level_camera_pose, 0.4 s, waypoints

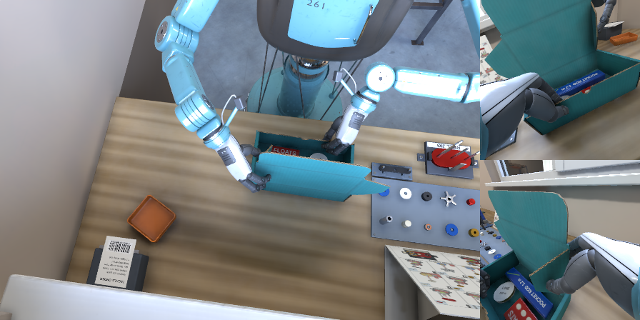R 57 813 264, 66 75 8, 12 0 -99, 42, tips 12 14 124, 21 68 125, 4 74 125. L 236 908 371, -38 92 -4, 13 10 99, 0, tips 16 -42 123, 17 -53 125, 4 -54 124. Base. Camera 969, 0 94 33, 100 0 0
R514703316566575508512500401042t500500500i500500500m500500500 L559727343462592496513510599000t500500500i500500500m500500500 B500500500

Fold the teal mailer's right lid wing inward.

R518701313567575499500500400036t503499500i500494500m500492500 L560729343462593497513509599000t503474487i502517492m501510495 B501500500
